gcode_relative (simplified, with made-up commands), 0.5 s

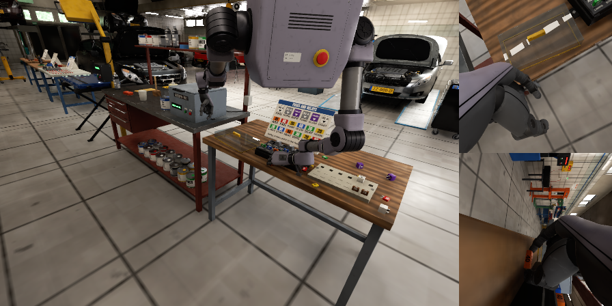R 328 -124 11, 81 3 -58, 7 99 15, 17, tips 14 25 124, 23 71 126, 5 44 74, -11 40 66, -27 37 59. L 598 259 217, -46 34 -82, -51 65 56, 24, tips 15 -20 124, 23 -73 125, 5 -44 74, -11 -40 66, -27 -38 59. Base. Camera -719 311 631, 88 -15 -46, -15 -99 4

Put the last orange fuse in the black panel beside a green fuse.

T1 G91 G1 X0.3 Y0.3 Z0.4 A0.0 B0.0 C0.0 S0.0
T1 M100 (thumb) 1.2 15.9 -4.5
T1 M100 (index) -1.3 -15.8 -5.7
T1 M100 (middle) 0.0 0.0 -4.9
T1 M100 (ring) 0.0 0.0 -3.8
T1 M100 (little) 0.0 0.0 -3.5
T2 G91 G1 X0.0 Y0.0 Z0.0 A0.0 B0.0 C0.0 S23.6
